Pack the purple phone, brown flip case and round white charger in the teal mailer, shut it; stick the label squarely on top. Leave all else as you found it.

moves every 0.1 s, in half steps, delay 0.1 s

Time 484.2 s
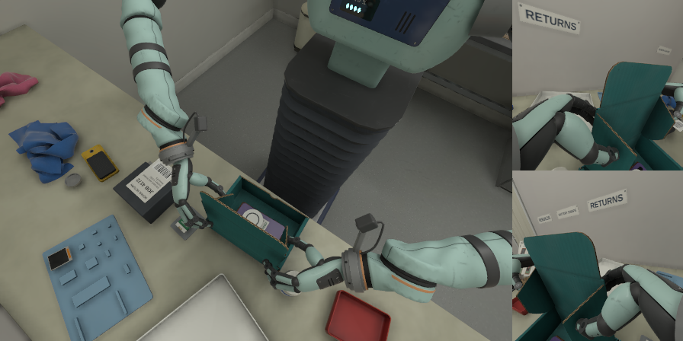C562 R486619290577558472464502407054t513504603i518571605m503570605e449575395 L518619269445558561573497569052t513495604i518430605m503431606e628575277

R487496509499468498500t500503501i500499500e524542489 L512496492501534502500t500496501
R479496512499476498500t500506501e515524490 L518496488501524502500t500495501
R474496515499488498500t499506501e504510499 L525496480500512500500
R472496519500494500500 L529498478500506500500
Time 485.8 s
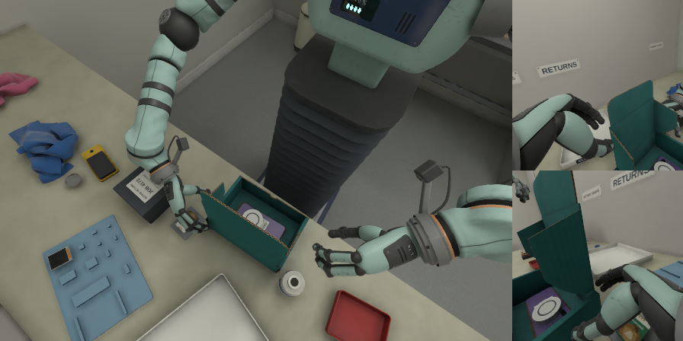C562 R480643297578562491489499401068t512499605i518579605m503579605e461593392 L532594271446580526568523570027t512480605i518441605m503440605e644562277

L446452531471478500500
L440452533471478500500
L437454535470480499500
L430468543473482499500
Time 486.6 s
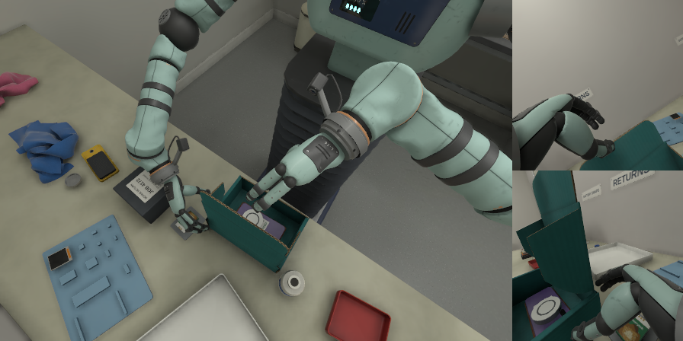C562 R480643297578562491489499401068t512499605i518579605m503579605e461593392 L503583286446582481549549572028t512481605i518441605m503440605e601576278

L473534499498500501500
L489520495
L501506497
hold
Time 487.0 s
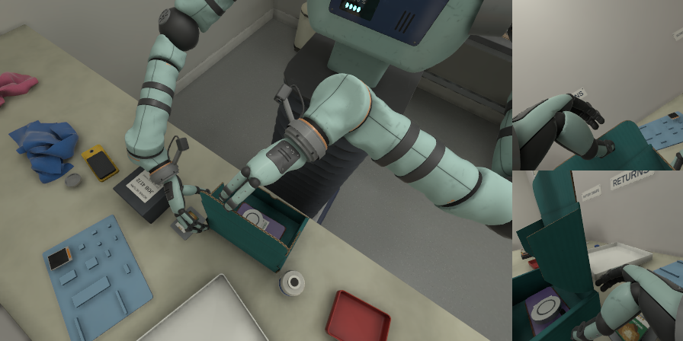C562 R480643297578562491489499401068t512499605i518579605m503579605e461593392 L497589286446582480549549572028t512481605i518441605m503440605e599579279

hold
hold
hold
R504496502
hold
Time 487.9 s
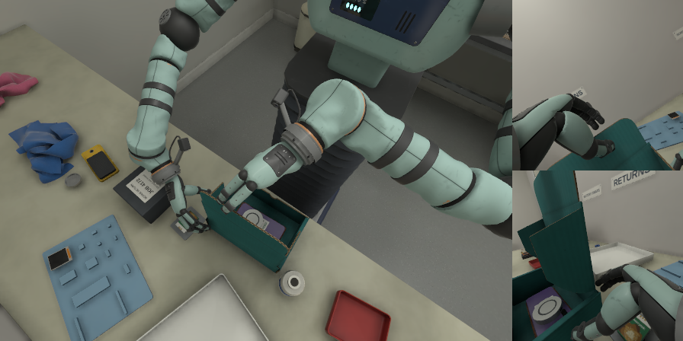C562 R481643297578562492489500401068t512499605i518579605m503579605e461594392 L495593286445581479547551572025t513479605i518442605m503442605e597580281

R515506497 L480536499493496504500t500496500i500505500m500505500e486512512
R510504500 L490522500t499499501i500497501m500504500e491510508
R505500504 L498506501t499503502m500503501
R505496504 L503500501t500499500m500504500
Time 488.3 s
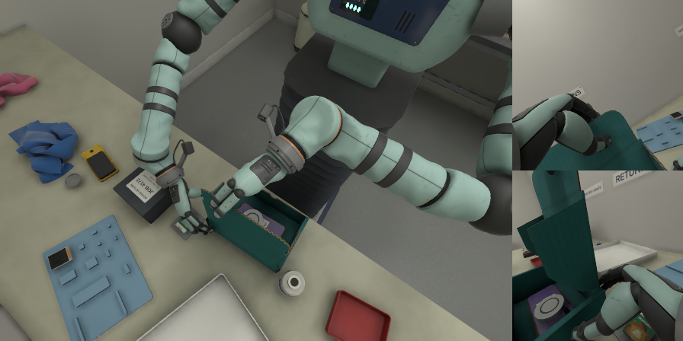C562 R483645297578562492490500401068t512499605i518579605m503579605e462594391 L492598286444579475545554571015t513473604i518444605m503447605e595583283

R505496504 L503500501t500496500m500505500
Lt500496500m500505500
R502496503 L503500501498500501500m500505500
L506502506487500509500t500496500m500505500
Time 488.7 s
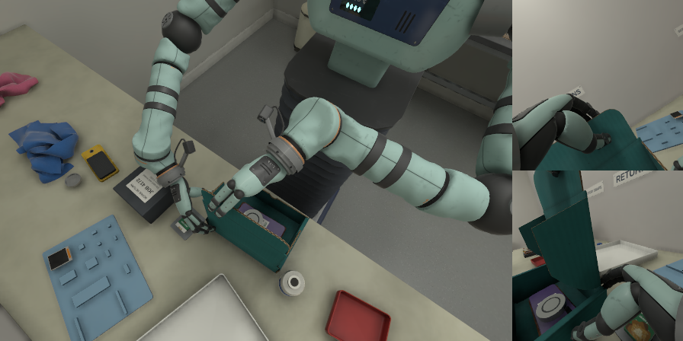C562 R483645297578562492490500401068t512499605i518579605m503579605e462594392 L492599286444579475545555571010t513470604i518442605m503453605e595583283

L511504512475500517500m500505500
L512506514470500520500t500496500m500504500
L510510515470500520500t500493498i500506499m500503498e507520510
L509512513475500517500t502479490i499516495m501509495
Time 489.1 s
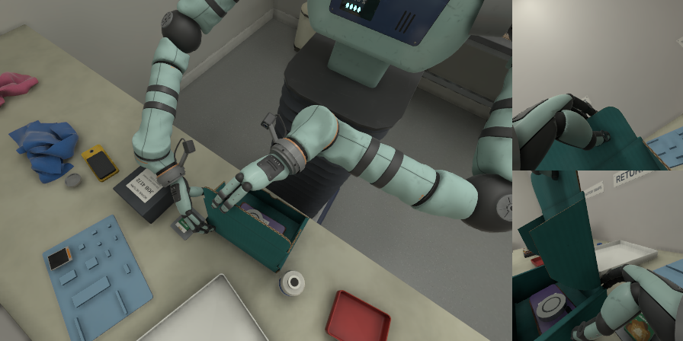C562 R483645297578562492490500401068t512499605i518580605m503579605e462594392 L493600288434564460536573557005t513466604i518443605m503455606e598588285

L508514512478500515500t504468480i499525490m501514491
L507518510481500511500t505467477i499524489m501516490
Ri500500501 L507522510482500510500i500519492m501517489
L504524507485500510500t504470480m501518489
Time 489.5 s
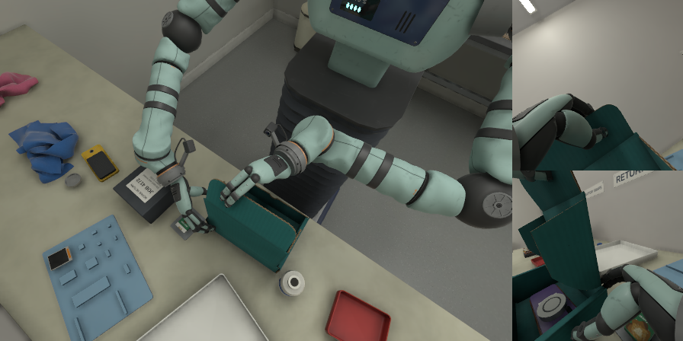C562 R483645297578562492490500401068t512499605i518580605m503579605e462594392 L495602290429551452529584545000t514460602i517450603m503454606e599592288

L505526504485500510500t504472481m501519488
L504530499485500510500t505472481i503520491m502517491
Ri500498500 L502532499488500508500t503479487i503517493m501514494
L503526501t500494497i500506498m500506498
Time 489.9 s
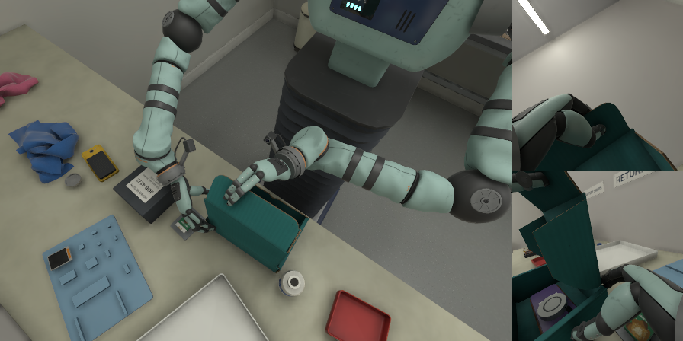C562 R483645298578562492490500401069t512499605i518581606m503579605e462595391 L495605292425539446522591535000t514457600i516448604m502450607e599595290

L501518502504502499500t499503501i497501500m501502499
Ri500498500 L503512501t500502500i499500500m502502499e499498498
R503498501500498500500i500498500 L503510505508502497500t501502500i499499500m501502499
L504512507510500493500t500503500i499499499m501502498
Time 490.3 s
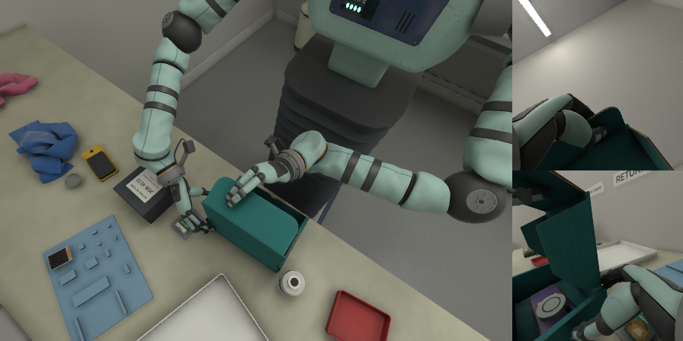C562 R483645297578562492490500400068t512499605i518580605m503579605e462595391 L496608293424540448523590536002t513460601i513446604m502446608e599595290

L506518508512500492500t500509501i500495499m501499497
L506518508512500492500t500517502i500487500m501492497
L504516507510500493500t500517503i503485501m501495497
L502512503510500493500t500513502i504486501m502498497
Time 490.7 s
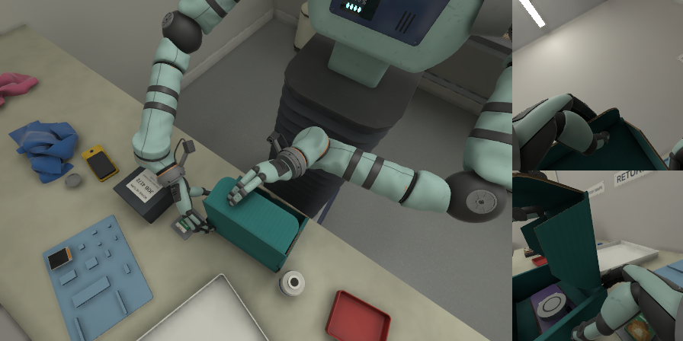C562 R483645297578562492490500400068t512499605i518580605m503579605e462595391 L497611294427547451527586543028t513474603i513434604m502434606e600596291

L503512505511500495500i506491500m502504497
L504514507511500495500t500504501i503501501m501507499
L504516507512500492500i501507500m500510499
Lt500501500i499509500m500513499
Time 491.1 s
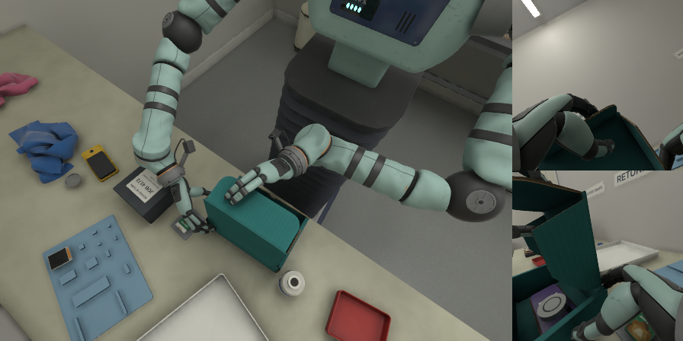C562 R483645297578562492490500400068t512499605i517580605m503579605e462595391 L498613296429553454530582548040t513482605i518430605m504428605e601597292

Ri501498500 L498506501507500496500t500508500i500498500m500508499
L499494498517500489500t500511500i500492501m500504500e499488491
L500480500529500483500t500510500i500492500
L498472501533500480500i500498500m499504500
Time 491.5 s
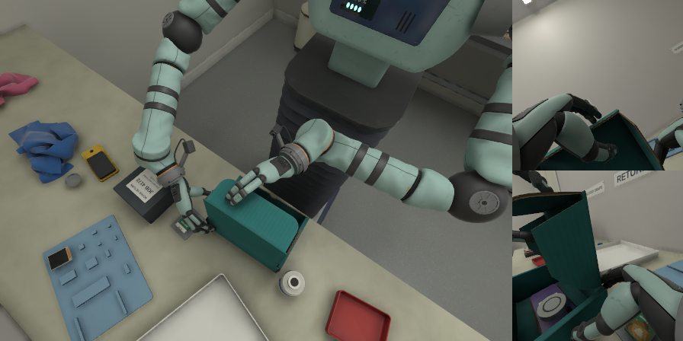C562 R483645297578562493490500400068t512499605i518579605m503579605e462594391 L498612296433563461536574557051t513491605i518426606m505428605e601596290

L500470500531502479500i500502500
R501496502 L499468498531502479500e489478483
L499466498531500482500i500502500e485476486
Ri500499501 L507462507533504488500m499501501e497484488
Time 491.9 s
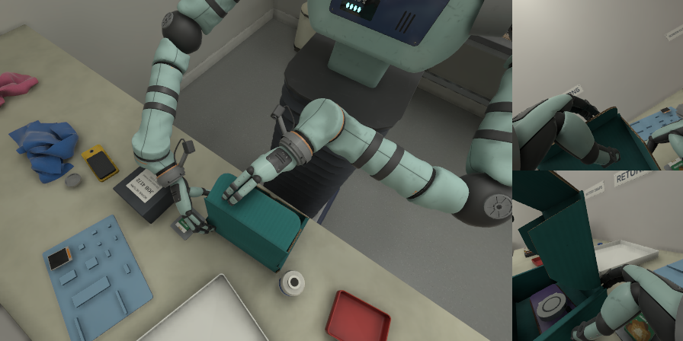C562 R483645297578562493490500400068t512499605i518579605m503579605e462594391 L498606296444580478546552572051t513493605i518428606m504432605e599592288

Ri499499501 L515456514534506494500m500499501e505486487
Ri499500500 L502444492532504490500m500497501e489470481
L481434465527502487500m500497500e470448474
L470442448522500485500e466442475
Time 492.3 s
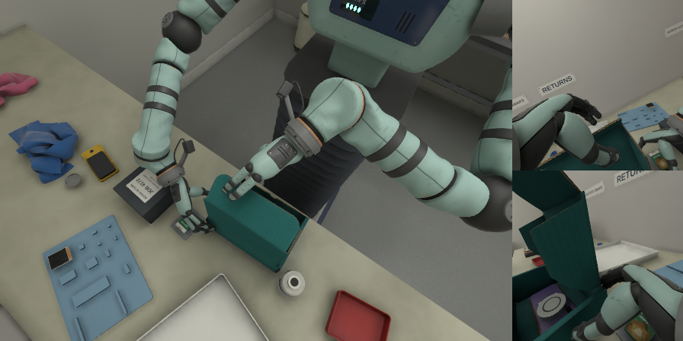C562 R483645297578562493490500400068t512499605i517579605m503579605e462594391 L497595294450587500551530580051t513493605i518428605m503430606e597585284

Ri501500500 L462462441517500489500e472450480
L464500443e483474492
L471530450e493496500
L484526470
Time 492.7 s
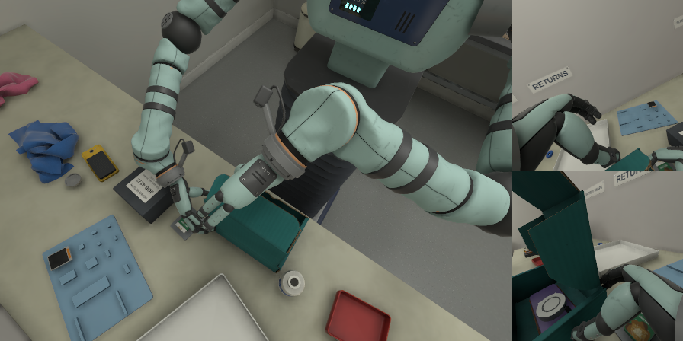C562 R483645297578562493490500400068t512499605i518579605m503579605e462594391 L489594282455589507553521582052t513493605i518428605m503429605e593579281

Ri499500500 L498510489
hold
hold
L502498503
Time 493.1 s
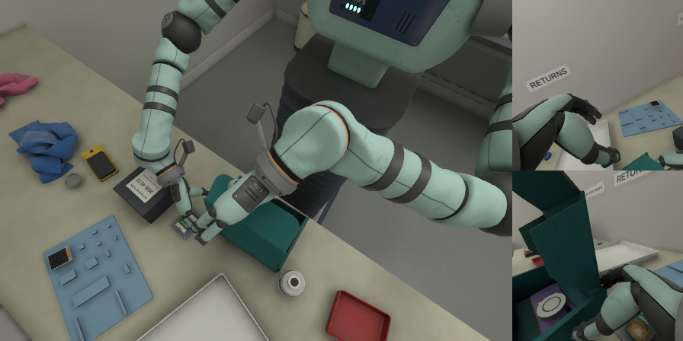C562 R483645297578562493490500400068t512499605i517580605m503579605e462594392 L488595280454589506553521582052t513493605i518428605m503429605e593579281

hold
L507506510503500501500
L517518525
L525522536
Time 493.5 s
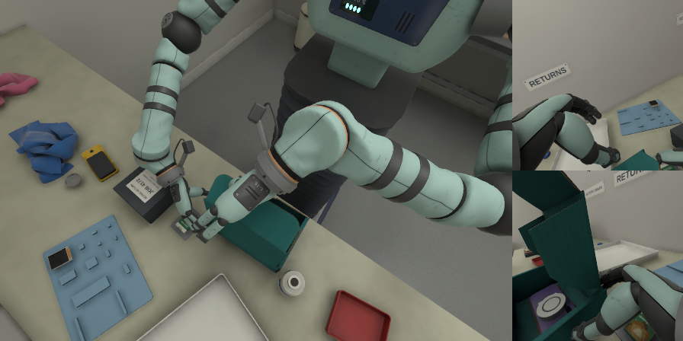C562 R483645297578562493490500400068t512499605i517579605m503579605e462594391 L490598283454589507553520583052t513493605i518428605m503429605e594581282

L529518543
L529518543
L528522541
L526528538t499498500i500501500m500501500
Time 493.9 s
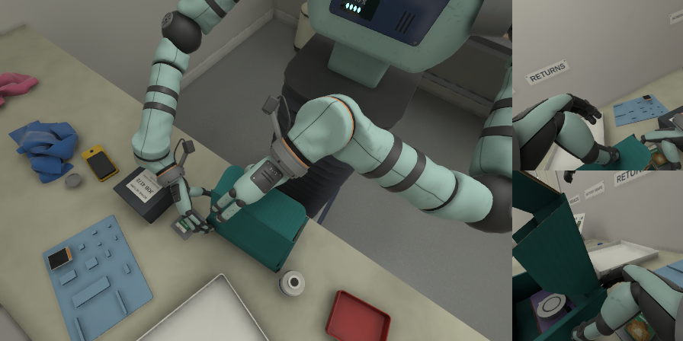C562 R483645297578562493490500400068t512499605i517579605m503579605e462595391 L496602292454589507553520583051t513492605i518428605m503429605e597587285

L525536536t499500500e518524512
L521544531i500500499e518522512
L515546522t500490499i500506499m500504499
L509542513t501479497i500513499m500508499
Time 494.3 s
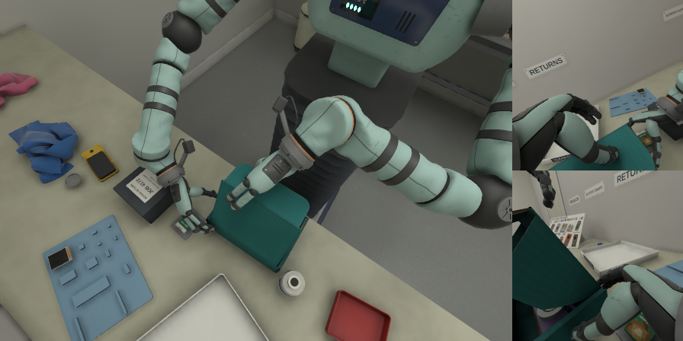C562 R483645297578562493490500400068t512499605i517579605m503579605e462594391 L500611298454589508553520583047t513490605i518430605m503430605e601593288

L506536508t502465490i499522496m500512497
L506532508498500501500t501475493i499517497m500511498
Ri501500500 L507530510493500504500t498515502i500493501m500497501
L511532512491500504500t497522503i501488502m500493502
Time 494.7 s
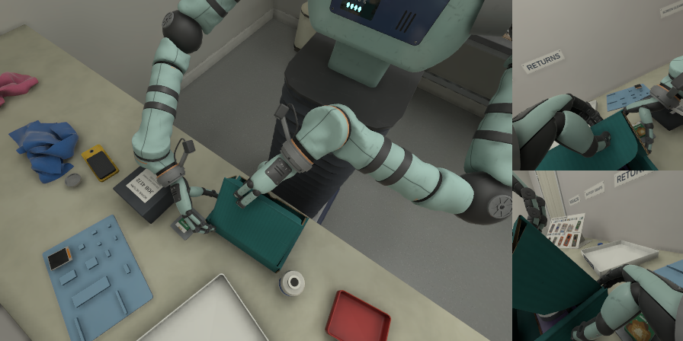C562 R483645297578562493490500400068t512499605i517580605m503579605e462594391 L501618301453588506552523582017t515472602i517444604m503440603e604597291

L511532512491500504500t497524502i501486502m500492502
L511530512488500508500t497516500i500495500m500496501
L511526512485500510500i500501500e514514510
L511526512483500511500t499499500
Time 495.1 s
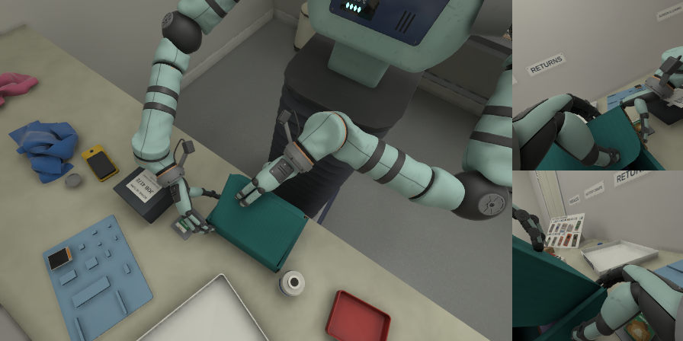C562 R483645297578562493490500400068t512499605i518580605m503579605e462594391 L503624304448586498551532580052t513496604i518432605m503432606e607601294

L508526512483500511500t500488500i500504500m500503499
L507520510487500509500t500486500
Lm500504499
Lt500492500
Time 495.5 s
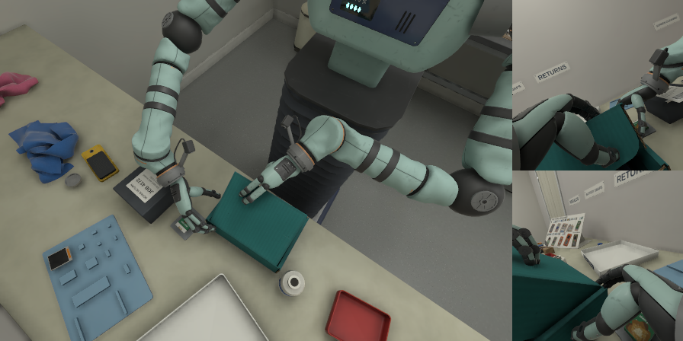C562 R483645297578562493490500400068t512499605i518580605m503579605e462595391 L504628306443582491549542576046t513491604i518434605m503431605e609604296

hold
hold
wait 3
L505514504491498504500
L508526509484498508500
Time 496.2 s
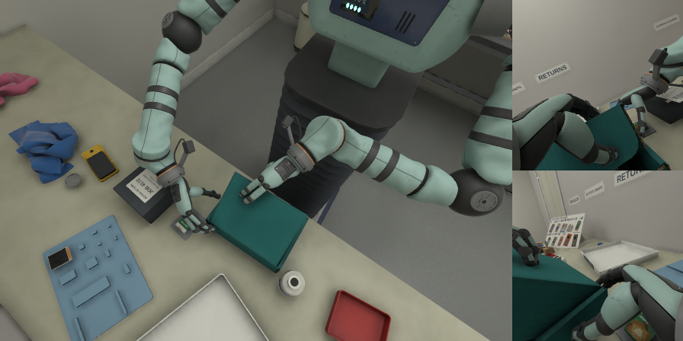C562 R483645297578562493490500400068t512499605i518580605m503579605e462595391 L504628306442581490548544576045t513490605i518434605m503432605e609605297

L511528512483498511500t501493500
L511528512485498510500t501495500m500503500e506512515
L506518508497500502500t500499500i500501500m500501500
L503506505508500494500t500501500i500499500m500500499
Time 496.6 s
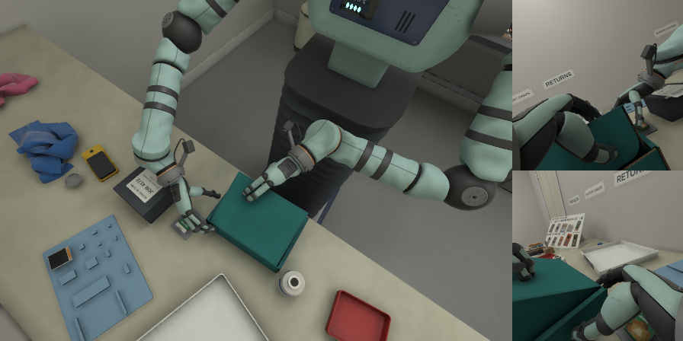C562 R483645297578562493490500400068t512499605i518580605m503579605e462594391 L506634308437575480544555571044t513490605i518434605m504431605e611607301

L505500504515500490500t500502500i500498500m500499500
L506500506517500489500t500502500i500498500m500499500
L506500508518500488500t500503500i500498500m500499500
L506500508518500488500t500506500i500493500m500497500
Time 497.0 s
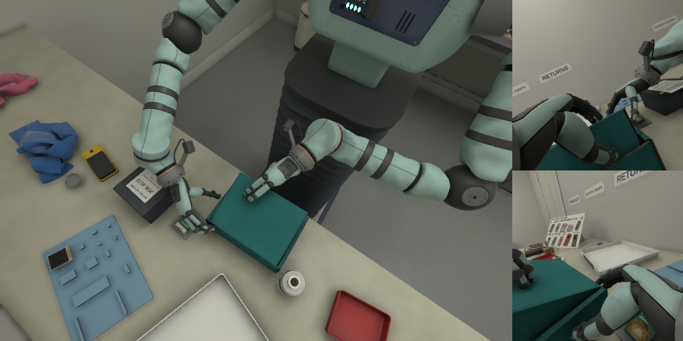C562 R483645297578562493490500400068t512499605i518580605m503579605e462594391 L507635309443581489548544576050t513492605i518432605m504427605e611607301

L507506510t500507500i500491500m499494500
L508514512503500498500m499495500
L507518510
L506518506e502500499
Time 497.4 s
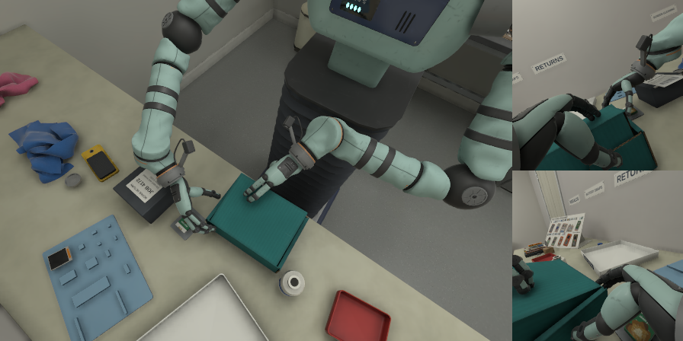C562 R483645297578562493490500400068t512499605i518580605m503579605e462594391 L508637312447584494549536579065t513499605i518423605m504419605e612608302

L505520504
L504518502m499502501
L504514502
L504512502m499503501
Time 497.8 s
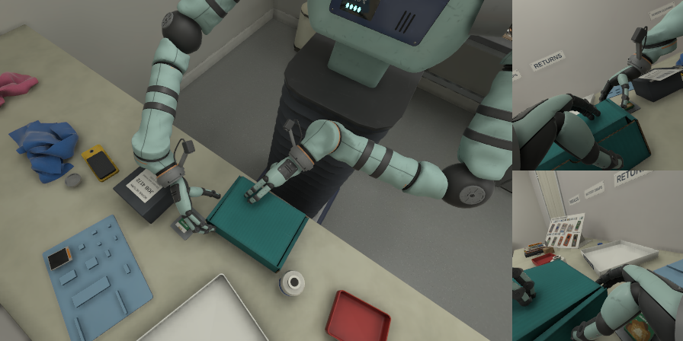C562 R483645297578562493490500400068t512499605i518580605m503579605e462595391 L509641312447584494549537579066t513500605i518423605m503419605e612609302

L503510501
L501506502m500504500
Lm500505500
hold
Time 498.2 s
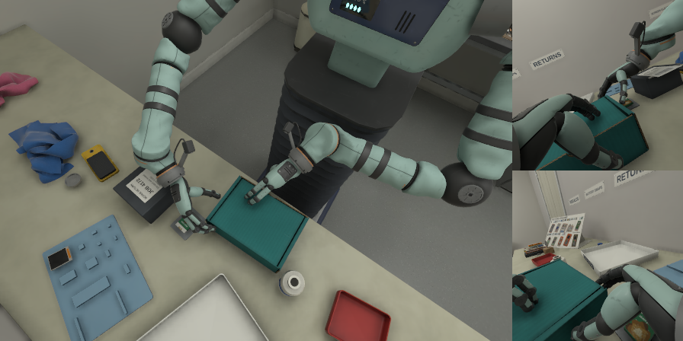C562 R483645297578562493490500400068t512499605i518580605m503579605e462594391 L509643313447584494549537579066t513500605i518423605m503418605e612609303

Lm500506500
hold
R499494503 L501496502m499507500
R487478506 L505480504m499507500
R475460512t500503500i500497500m500497500 L507460500504500502500t500498500i500503500m500505500e505492487
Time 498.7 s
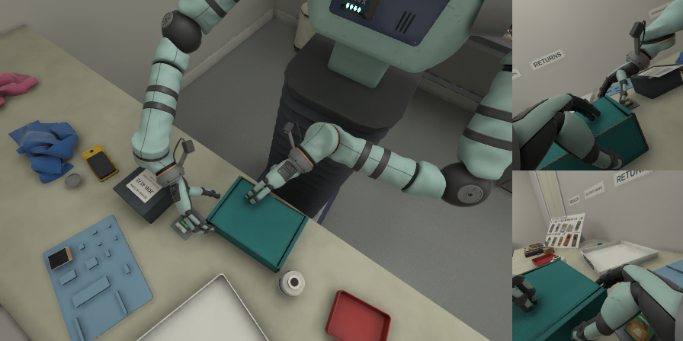C562 R482643298578562493490500400068t512499605i518580605m503579605e461594392 L509642313447584494549536579064t513500605i518423605m503424605e612609303

R475442527497504502500t500508500i500491500m500492500e465466538 L516454477509500506500t500493500i500505500m500505500e520478469
R480436538493506507500t500512500i500487500m500488500 L525458452517500510500t500489500i500505500m500505500e541466458
R485458542487512513500t500511500i500488500m500488500 L535466433523502513500i500505500m500505500e558456451
R489484541482518517500t500511500i500489500m500489500 L541474422526502516500t500497500i500505500m500505500e566448448
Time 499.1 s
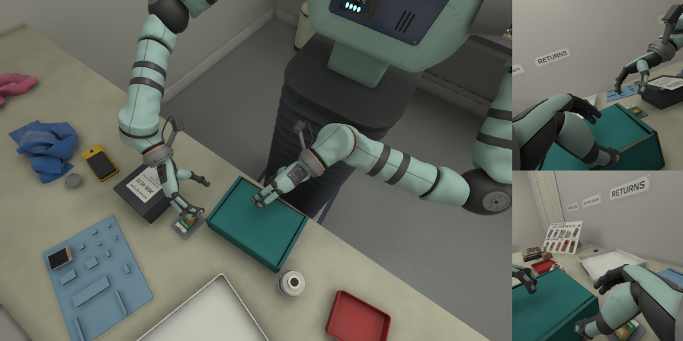C562 R476633305574566485485494401046t513509605i518568605m503568605e454587404 L514633304441581505548530583049t513491605i518428605m503429605e621602295

R490496538479518519500t500509500i500495500m500495500 L541476417527500518500t500501500i500501500m500501500e565444454
R489498537477518520500t500503500i500496500m500496500 L539476418528500517500t501491499i499507500m500504500
R490498538477520520500t500503500 L537476422526502516500t500499500i500502500m500501500
R490498538479520522500t501508498i499493499m500496499 L532478430522502514500t500492499i500507499m500504499
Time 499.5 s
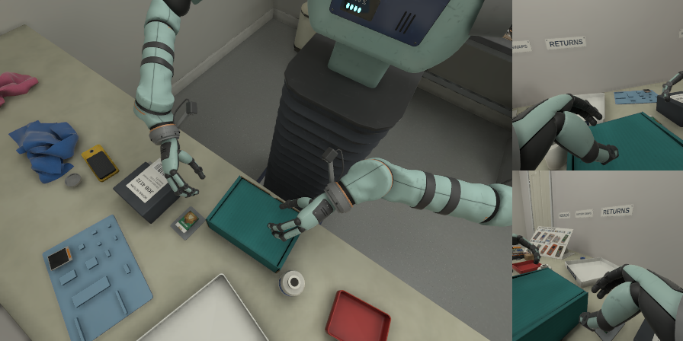C562 R473633312559572463473475407033t513516605i518561605m503562605e454587420 L522628286431570521545518587040t513486604i518434605m503433605e635590286

R490498538479520522500t500501500i500499500m500499500 L526484446517500510500t500503500i500499500m501500500
R490498536477520520500 L520488465512500507500m500499500
R490500536477520520500 L510492483507500503500t500504500
R491500537477520520500t500499500e535526551
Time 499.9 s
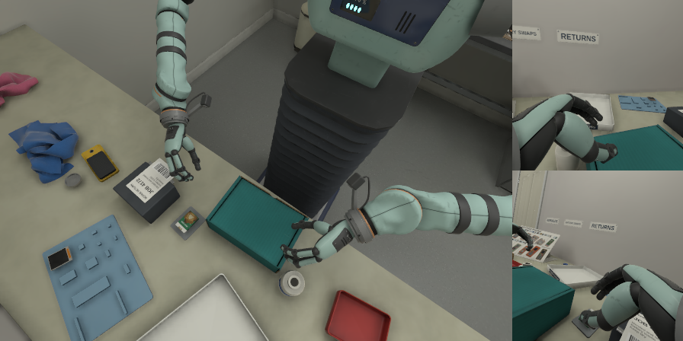C562 R469633320540572443465455418029t513518605i518560605m503560605e457588432 L526626278428564528545512589042t513488604i518433605m503433605e640585284

R490498536479520522500e545532552
R490500536479520522500e543530546
R490500536477520520500e539522539
R490502536477520520500e534518533
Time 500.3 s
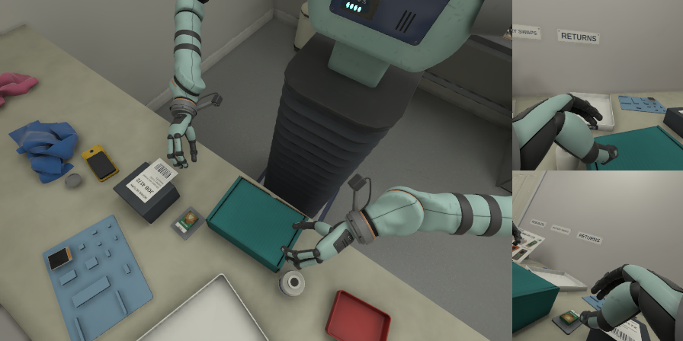C562 R466633326521567429462439430030t513518604i518560605m503560605e464593441 L526626278428564528545512589043t513489604i518433605m503432605e640585284

R492500534479520522500
R490502536479520522500
R489502534479520522500
R490504531479520519500
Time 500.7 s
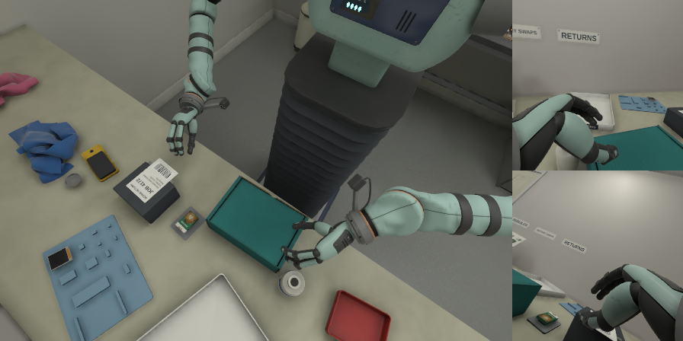C562 R463633334496554416465421450030t513518604i518560605m503560605e473597449 L526626278428564528545512589043t513489604i518433605m503432605e640585285

R485514517484516516500
R479526502489510512500
R481532489493506507500
R483530482
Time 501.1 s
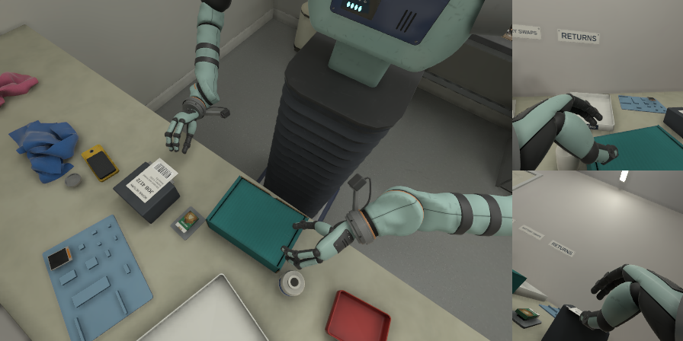C562 R459638336485546412469414460030t513518604i518560605m503560605e476601447 L526626278428564528545512589043t513489604i518433605m503432605e640585285

R492516488
R499502498
hold
hold
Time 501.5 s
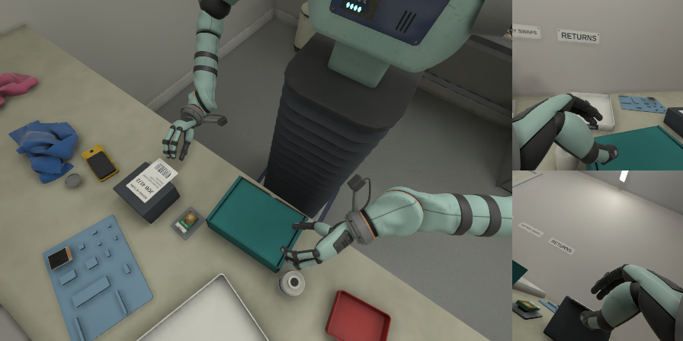C562 R457641334484545412469413461030t513518604i518560605m503560605e476603443 L526626278428564528545512589043t513489604i518433605m503432605e640585285

R492498488
R483500478
R479500473
R479500476
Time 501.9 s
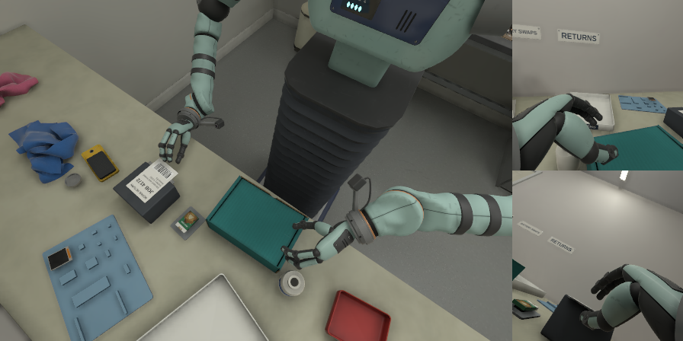C562 R454642330484545412469413461030t513518604i518560605m503560605e475604438 L526626278428564528545512589043t513489604i518433605m503432605e640585285

R481500479
R485498481
R493496490
R499496498
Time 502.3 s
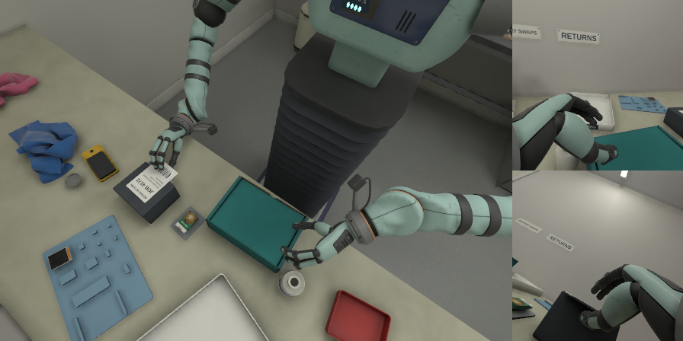C562 R450642326484545412469413461030t513518604i518560605m503560605e473604434 L526626278428564528545512589043t513489604i518433605m503432605e640585285

hold
Rt500503500i500497500m500497500
Rt500505500i500495500m500495500
Rm500495500
Rt500504500i500495500m500495500
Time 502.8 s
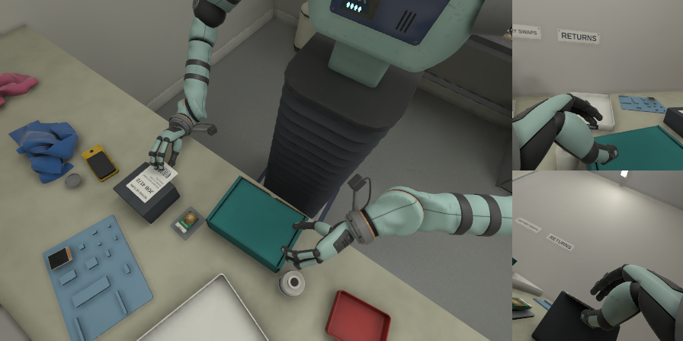C562 R450642326484545412469413461022t513522604i518556605m503556605e473605434 L526626278428564528545512589043t513489604i518433605m503432605e640585285

Rt500504500i500495500m500495500
Ri500495500m500495500
Rt500504500i500495500m500494500
Rt500504500i500495500m500494500
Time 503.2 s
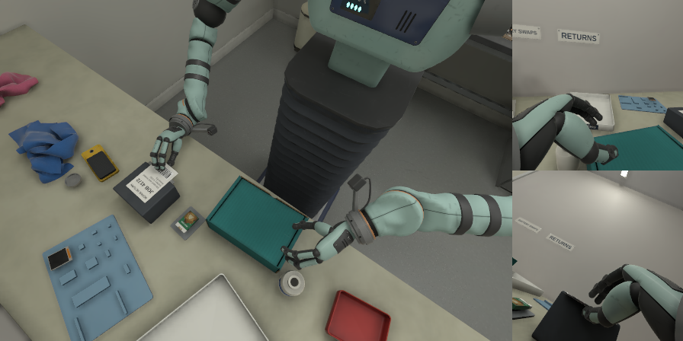C562 R450642326484545412469413461012t513526604i518550605m503550606e473605434 L526626278428564528545512589043t513489604i518433605m503432605e640585285

Rt500504500i500495500m500494500
Rt500504500i500494500m500494500
Rt500504500i500494500
Rt500505500m500499499
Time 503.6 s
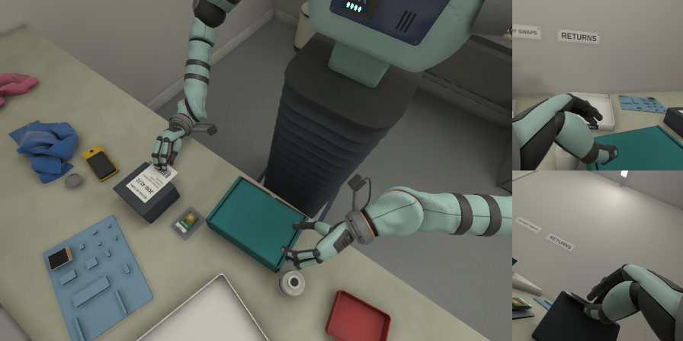C562 R450642326484545412469413461002t513530605i518544606m503544606e473604434 L526626278428564528545512589043t513489604i518433605m503432605e640585285

Rt500503499i499497499m500497499
Rt500507498i499495498m500495498
Rt501511495i499493496m500493496
Rt501512495i499493496
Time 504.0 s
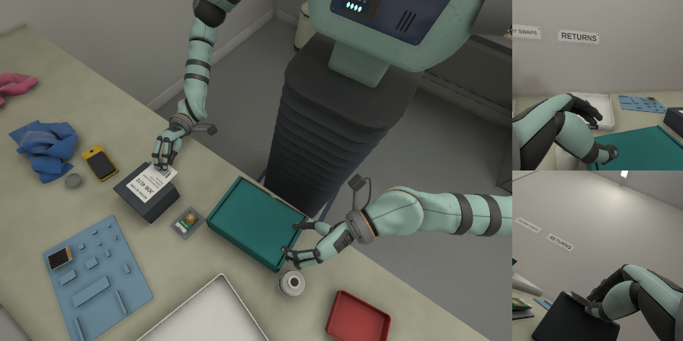C562 R450642326484545412469413461000t513532604i518541605m503544606e473604434 L526626278428564528545512589043t513489604i518433605m503432605e640585285

R501496502
R501482502t501510496
R502464503
R503450505
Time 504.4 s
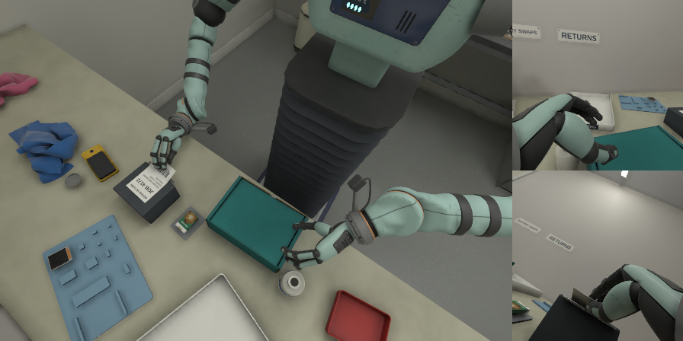C562 R450638325484546412469414461000t513534603i517542604m503542605e473604436 L525626278428564528545512589043t513489604i518433605m503432605e640585285

R503442505i500492497m501496498
R503434505e492484524
R506426506
R506422506
